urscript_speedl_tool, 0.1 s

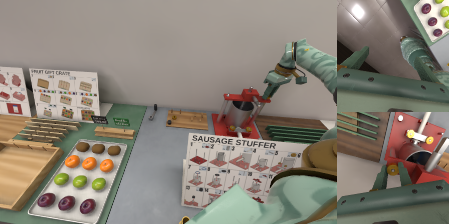R 485 398 533, -1 100 0, -92 -1 -40, 26. L -511 284 -78, 0 100 1, 87 0 49, 110. Base. Camera 627, 0 69 72, 100 0 0

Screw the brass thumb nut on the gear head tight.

speedl(in_tool([-0.001, 0.000, 0.000, 0.00, 0.04, 0.09]), a=5) # right
rq_move(159) # right
speedl(in_tool([0.000, 0.000, 0.000, 0.00, 0.00, 0.00]), a=5) # left
rq_move(0) # left
set_base([0.000, 0.000, 0.00])
